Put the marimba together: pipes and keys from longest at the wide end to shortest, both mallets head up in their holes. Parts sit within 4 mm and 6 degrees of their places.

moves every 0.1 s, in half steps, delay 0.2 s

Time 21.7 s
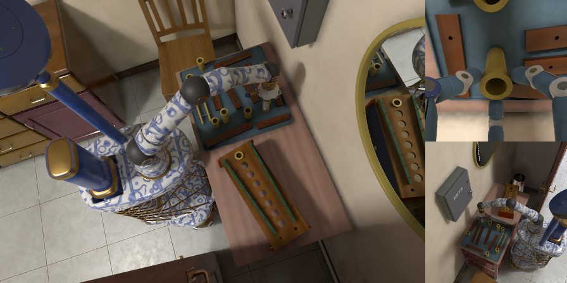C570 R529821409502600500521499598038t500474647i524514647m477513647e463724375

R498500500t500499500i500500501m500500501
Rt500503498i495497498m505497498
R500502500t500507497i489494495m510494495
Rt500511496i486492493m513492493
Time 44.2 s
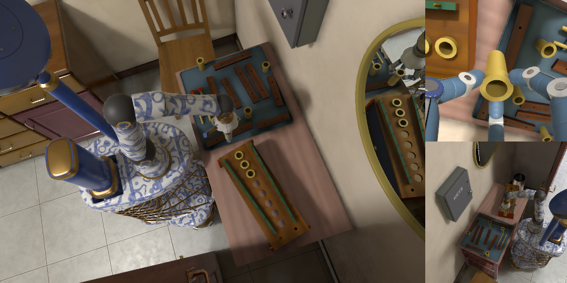C570 R488789357500600501486499599031t500477646i521512646m480512646e418688342

R553478406500500498500
R553478406
R553480408t500509496i490493495m510493495
R553486408t500507497i491494496m508494496
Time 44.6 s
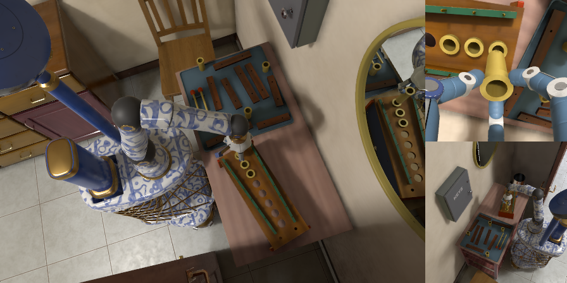C570 R498784339500600502486498599031t500477646i521512646m480512646e422689341

R551498408t500509497i489493496m510493496e557520494
R544522419t500510496i488493495m511493495
R537542439
R521546461
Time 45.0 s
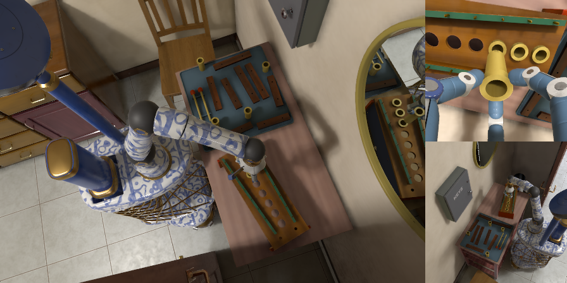C570 R509783319500600502486498599031t500477646i521512646m480511646e433693339

R507538485
R500522498
Rt500507497i493495497m507495497
hold
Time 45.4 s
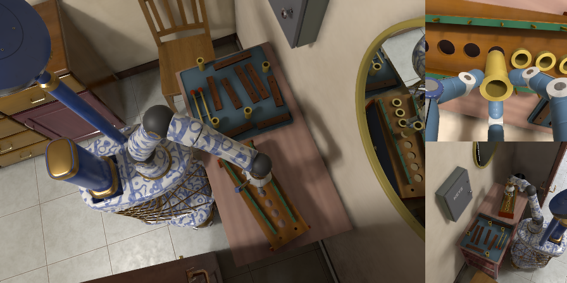C570 R513792313500600502486499599031t500477646i520512646m480511646e443697337

hold
hold
R500506502
R498514502
R498518502500500502500
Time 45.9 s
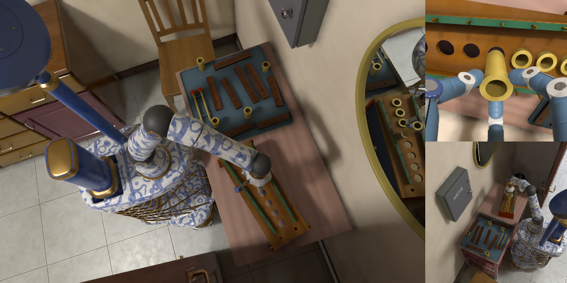C570 R513792313501600501486499599031t500477646i521512646m479511646e443697337

R498520500
R500528500
R500536500
R498546500
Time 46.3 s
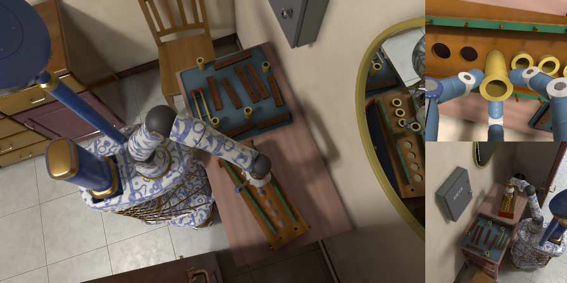C570 R512796313500600501486499599031t500477646i521512646m479511646e444698337

R498554500
R500550500
R500538498t500508497i491494496m509495496
R500526500t500507497i492495497m507495497
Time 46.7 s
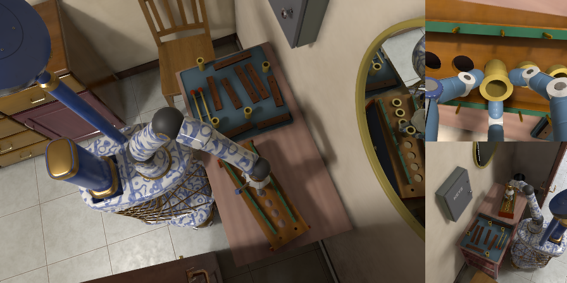C570 R512807313500600501486499599031t500477646i521512646m479511646e448700337

R498520500
R500514500
R500508500
R500504500
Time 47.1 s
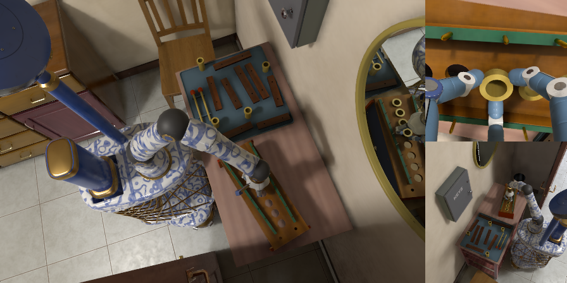C570 R512813313500600501486499599031t500477646i521512646m479511646e452702336

hold
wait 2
Rt500504499i496497499m504498499
Rt500500501i499500500m501500500
Rt500499500i501500500m499500500
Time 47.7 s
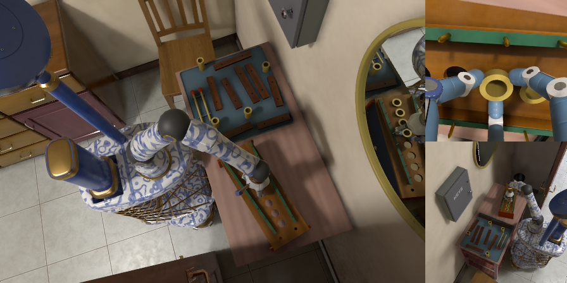C570 R512813313500600501486499599031t500477646i521512646m479511646e452703336

Rt500498500i501501500m498501500
Rt500499499
hold
Rt500496500i504502500m497502500
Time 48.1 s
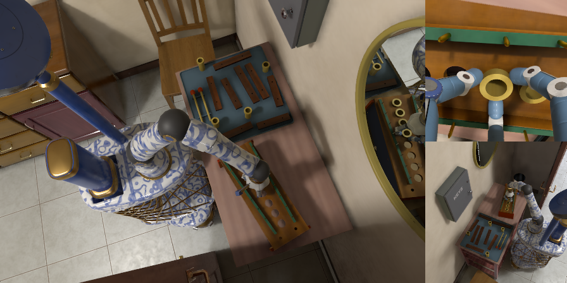C570 R512813313500600501486499599035t500475646i522513647m478512646e452703336

R500498500m496502500
R500488502t500496500i504502500m496502500
R500470502t500498500m498502500
R495450512t500497500i502502500m498502500
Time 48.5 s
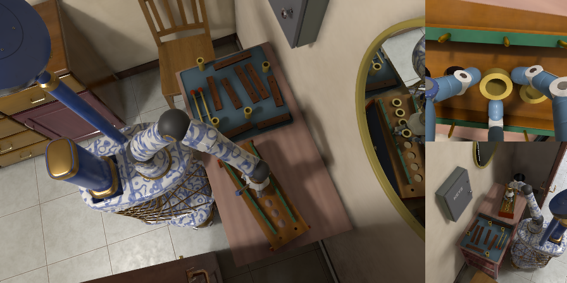C570 R512813313500600501486499599041t500471646i525514647m475514646e452703336

R488432531i502501500
R478434554
R468450578
R463472593500498500500
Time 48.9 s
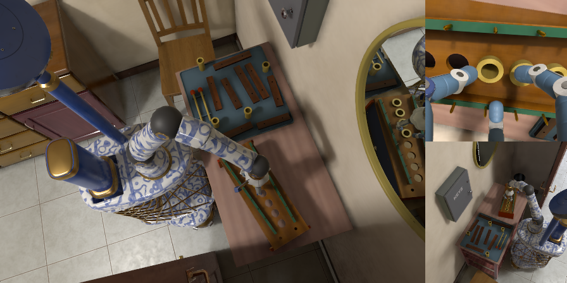C570 R511803316500600501486499599048t500468646i527516647m473516646e446698337

R460490601500494500500
R460502603500494502500
R460510599500496502500
R460512601
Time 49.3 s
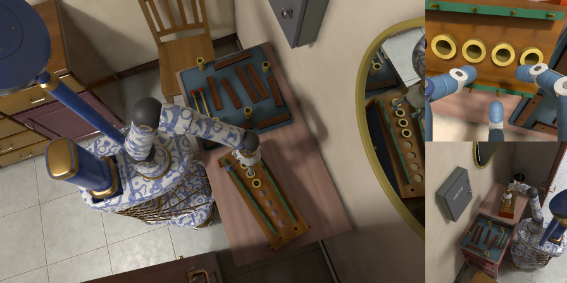C570 R504796335501600501484499599049t500468646i528516647m472516646e434693342

R458512599502496500500
R460512599
R460514601502496500500
R460514601
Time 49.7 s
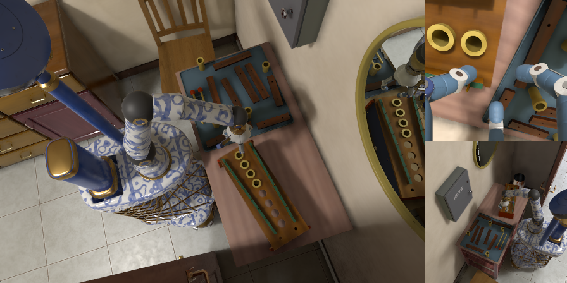C570 R495799357501600500481500598049t500468646i528516647m472516646e428691346

R460514599502496502500
R460512599
R460512599500496500500e497506538
R458512601
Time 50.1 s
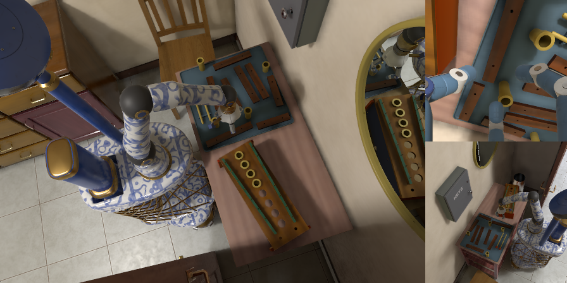C570 R487802379501600501479499598049t500468646i528516647m472516646e427692351

R458514601502496500500
R460514599
R460514599502498500500
R460514599502496500500
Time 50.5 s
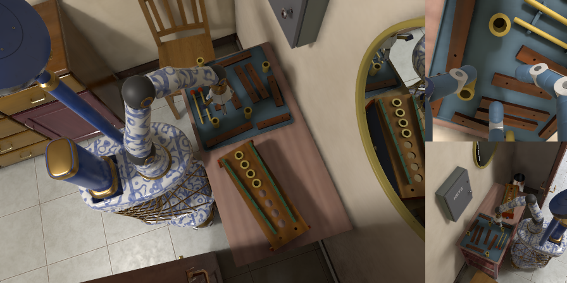C570 R478804401501600501476500597049t500468646i528516647m472516646e427694360

R460512599
R460512599502496500500
R460514601
R460514599500496500500
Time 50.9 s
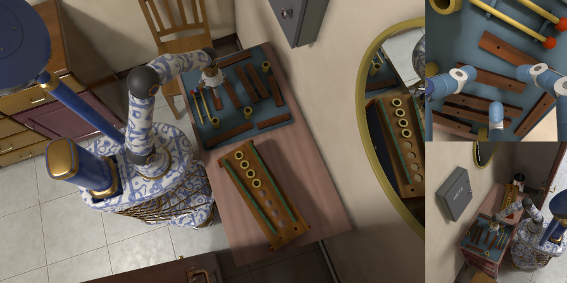C570 R468808425501600501474499597049t500468646i528516647m472516646e428699374

R460514599
R460514599502496500500
R460514599e487544561
R463516595502496500500
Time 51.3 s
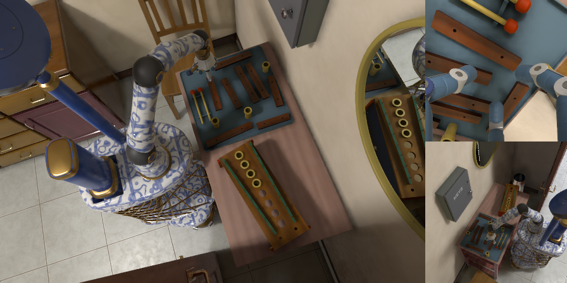C570 R461810444501600500472500596049t500468646i528516647m472516646e429705384

R465522590
R473528568502498498500
R483530539
R495524516
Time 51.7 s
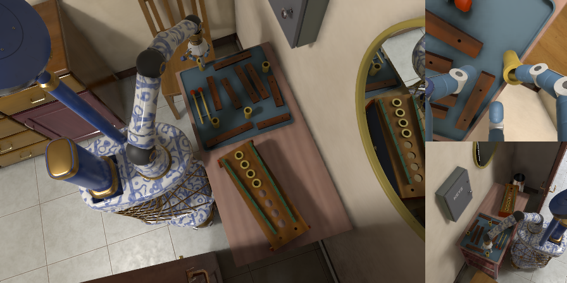C570 R453814465500600500470500595049t500468646i528516647m472516646e427716397

hold
hold
R500498500
hold
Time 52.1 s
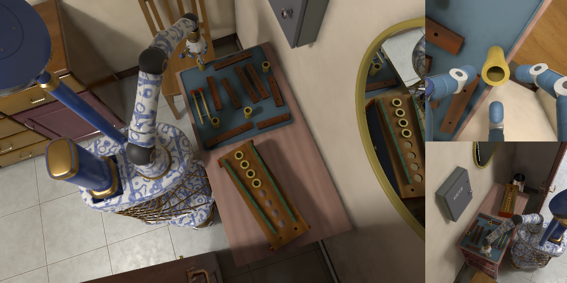C570 R451819471501600501469499595049t500468646i528516647m472516646e426721402

R500506500
R500518498
R500526500500500502500
R500526500
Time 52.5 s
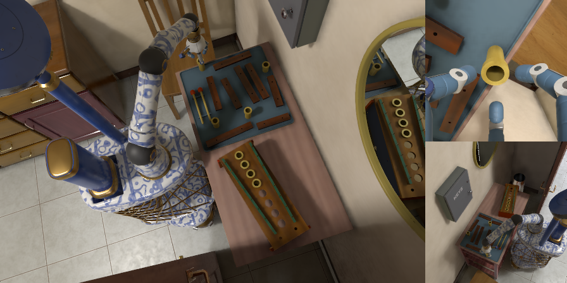C570 R451819471501600501469499595049t500468646i528516647m472516646e426721402

R500522500t500504500i495497500m504498500
R500514498
R500508498t500504500i495497500m504498500
Rt500504500m503498500
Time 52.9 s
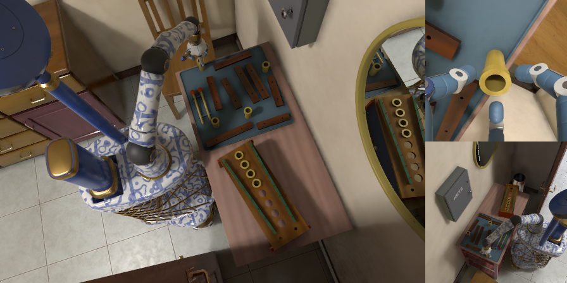C570 R451825471500600501469499595048t500468646i528516647m473516646e427723403

Ri496498498m503498499
Rt500501500i498499500m501499500
Rt500504500i496498500m504498500
R500500500
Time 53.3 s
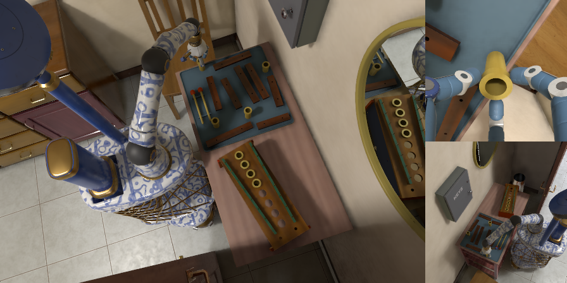C570 R451826471500600501469499595037t500473646i523513647m477513646e427724403

Rt500504500i499500500m504498500
Rt500502499i495497498m504497498
Rt500506497i490494495m509494496
Rt500510495i485491492m513492493
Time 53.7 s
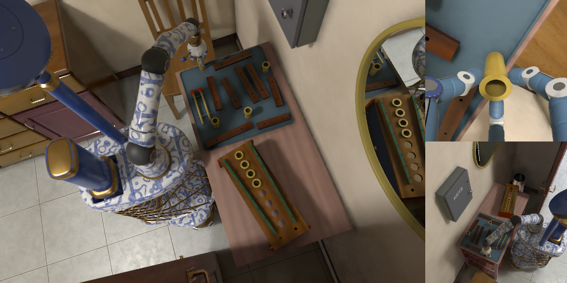C570 R451826471501600501469499595033t500475647i521512647m479513647e427724403

Ri486493494
Rt500510496
R500500500
Ri487493494
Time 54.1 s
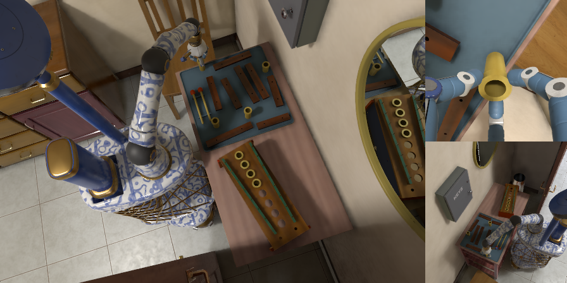C570 R451826471501600501469499595031t500476646i520511646m480512646e427724403

R500496500
R500480498
R503462492
R512444473
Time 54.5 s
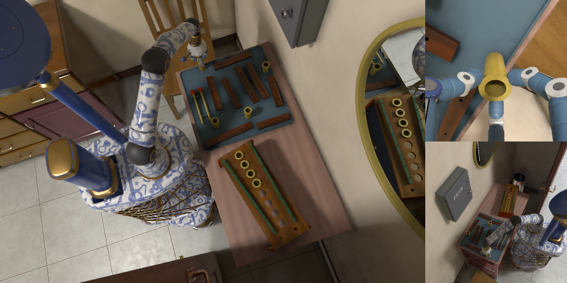C570 R451826471501600501469499595031t500476646i520511646m480512646e427724403

R522434450
R530438426
R535452410500500500500
R540468403
